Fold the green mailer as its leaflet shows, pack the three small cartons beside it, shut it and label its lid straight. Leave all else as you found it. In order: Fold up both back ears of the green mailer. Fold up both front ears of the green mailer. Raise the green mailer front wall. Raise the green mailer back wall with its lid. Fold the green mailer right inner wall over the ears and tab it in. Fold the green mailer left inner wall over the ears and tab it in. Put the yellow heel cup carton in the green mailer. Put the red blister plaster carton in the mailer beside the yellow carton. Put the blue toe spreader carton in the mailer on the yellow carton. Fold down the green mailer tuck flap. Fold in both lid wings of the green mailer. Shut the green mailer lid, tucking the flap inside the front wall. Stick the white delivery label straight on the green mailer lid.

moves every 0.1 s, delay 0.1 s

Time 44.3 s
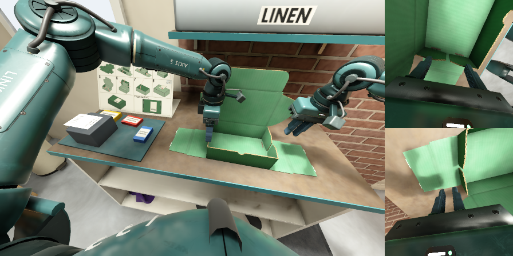C542 R589578328496599512401494516022e629527254 L517583338500600499482499402080e449507316 E510542

R547523481490500498500
R543528488495500496504
R538528492498500496500e505506487
R531524495499500497500
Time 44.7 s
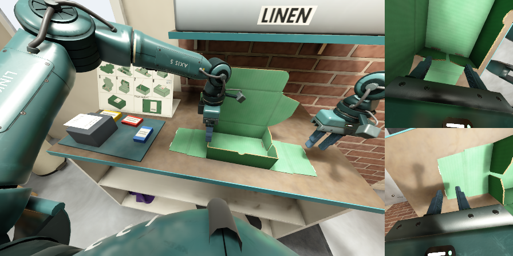C542 R606586322498600501401498516032e631530249 L517583338500600499482499402080e449507316 E510542

R519513498
R507506499
hold
hold
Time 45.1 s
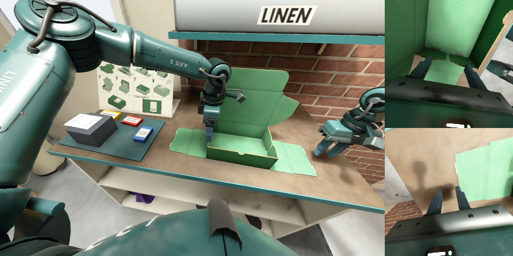C542 R615592320500600500401500516032e632532246 L517583338500600499482499402080e449507316 E510542

hold
hold
R499500502
hold
R500501502
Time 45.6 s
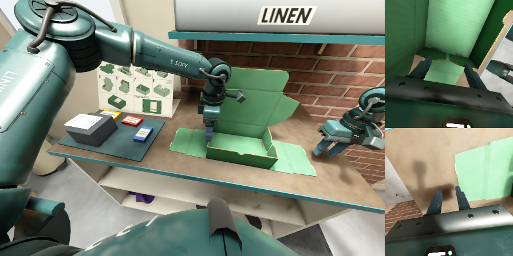C542 R614592320501600500401501516032e632532247 L517583338500600499482499402080e449507316 E510542

hold
hold
R501512498500501500500 L500515497503501500500
R503522497500502500500 L500515498504501500500
R502524497 L500515498504501500500
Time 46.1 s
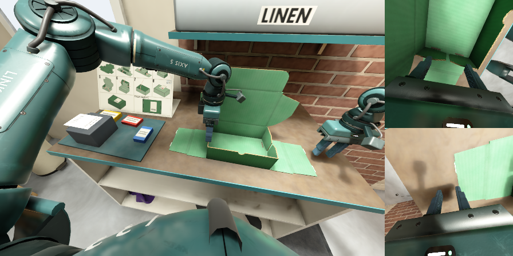C542 R614594320501600500401501517032e632532247 L517583338501600500481500402080e449507315 E510542

R500518499500501500500
R500511500
hold
hold
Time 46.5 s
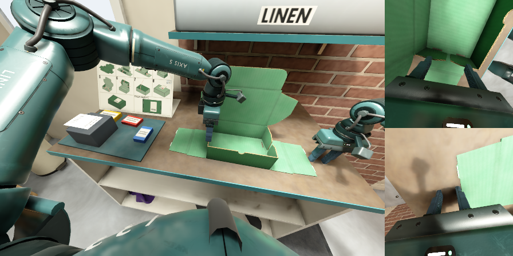C542 R615601320501600500402501518032e632534247 L517583339501600502481502402079e449506315 E510542

R497504501
R494504502
R491503502
R490502502500500502500
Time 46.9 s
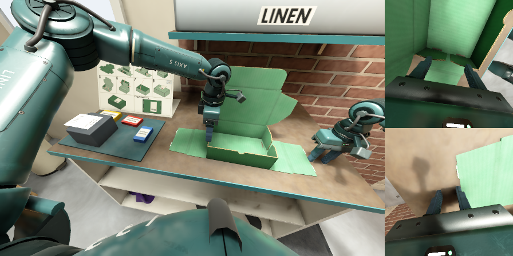C542 R614601320502600500402502519031e632534247 L517583339501600502481502402079e448506315 E510542

R493498502500500505500
R494494502501499508500
R493489502503499512500
R492486502503500516500
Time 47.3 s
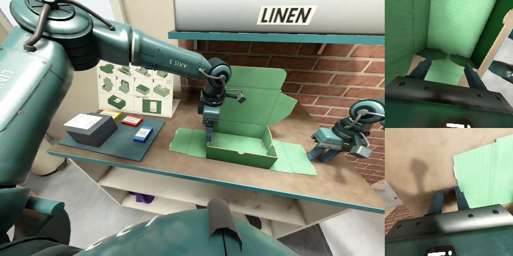C542 R613599320496600501402495519030e632534245 L517583339501600502480502402079e448506315 E510542

R490485503503500518500
R486486504504499518500
R481489505503499515500
R475494505502499512500
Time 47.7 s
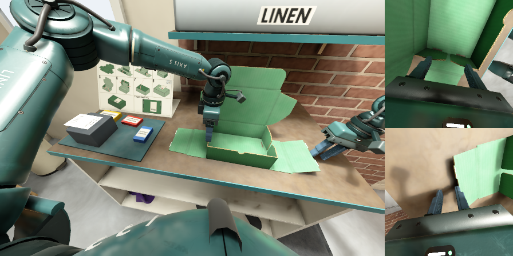C542 R610593321473596506406473519030e633535242 L517583339501600502480503402079e448506315 E510542

R468500506501499508500
R469505506500500503500
R477510506499500497500
R486514504498500493500e496496513
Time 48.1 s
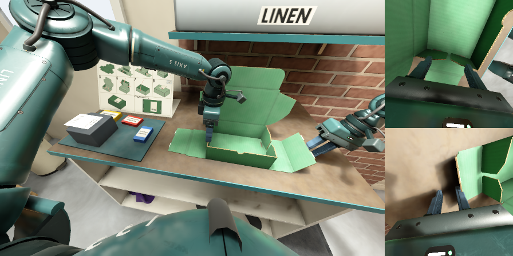C542 R600593322465593507408464518032e633536244 L517583339501600503480503402079e448506315 E510542

R492518502497500491500
R494520501497500492500
R493514501499500502500
R490507502501499513500
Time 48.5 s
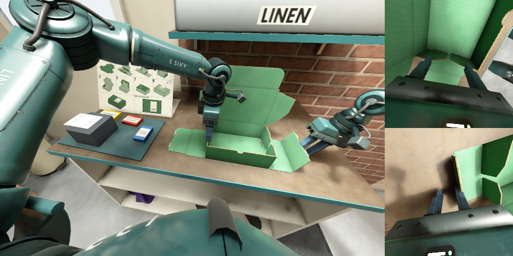C542 R598593324474596507405474518031e632534247 L517583339501600503480503402080e449506316 E510542

R485499503502499518500
R479491505502499519500
R479485505503500516500
R480484505503500513500
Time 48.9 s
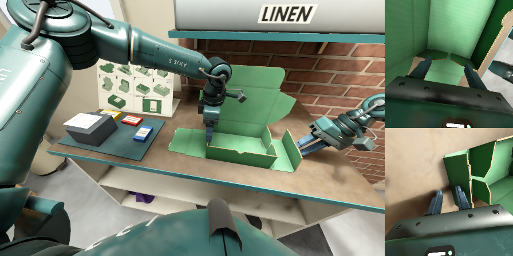C542 R593591324454588509413453516032e633536245 L517582338501600503480503402079e448506315 E510542

R478484506501500507500
R475485506
R474487506500500499500
R474492506500500496500e496491512
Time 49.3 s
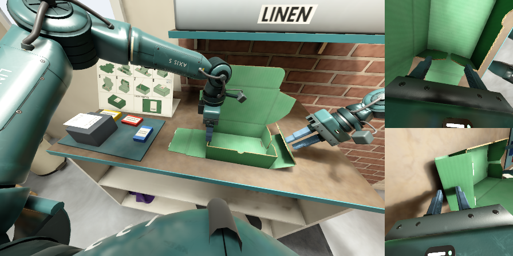C542 R583584326444582511419443515032e632536246 L517582338501600503480503402080e448506315 E510542

R475495506501500489500e494487516
R476498506504501482500e493483516
R480503505507502475500
R485507503510503471500
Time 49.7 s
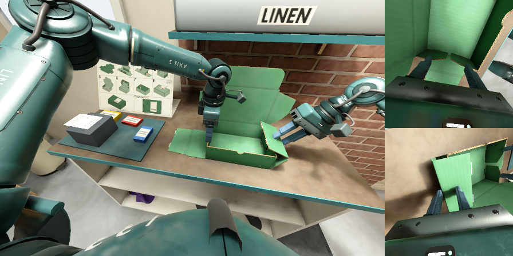C542 R572581328461591516410459514033e629529254 L517583339501600503480503402079e448506315 E510542

R492513501512505471500
R497518501513506474500
R502522503514505480500
R505520507516504485495
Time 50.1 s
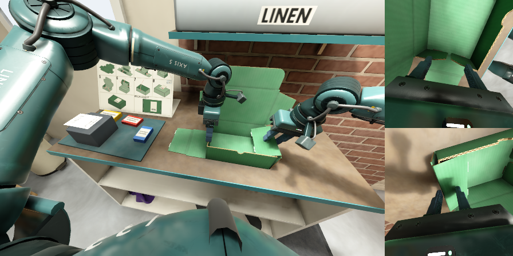C542 R568585329499594535402492516033e626524260 L517583339501600503480503402079e448506315 E510542

R508522509514503490500
R508521511512502494489
R508518508
R511517506502501499492
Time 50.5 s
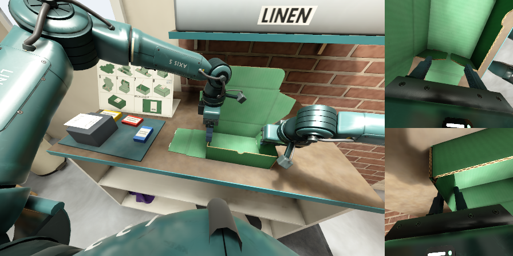C542 R569590331509585552402499518021e626527262 L517583339502600503481503402079e449506315 E510542

R511513503
R511509502499502499494
R509506501
R509505501
